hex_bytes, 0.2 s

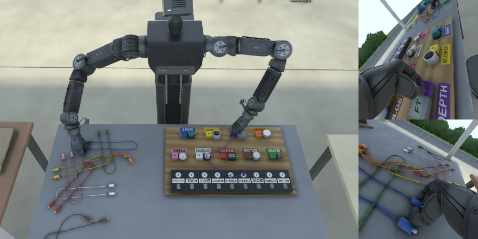R -460 1438 880, 29 95 6, 5 5 -100, 13, tips 14 21 91, 14 57 91, 5 36 63, -8 33 55, -17 33 50. L 338 1386 977, -6 100 0, 73 4 68, 2, tips 12 -28 104, 17 -47 106, 5 -38 52, -8 -36 47, -18 -35 43. Base. Camera 1436, 2 79 61, 100 -3 0

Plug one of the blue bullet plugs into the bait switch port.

800800800800800800D408008008008008008008008008008008008008008008008047FB7B6800800800FFF80180E8088027F2802800800800800800800800800800800800800
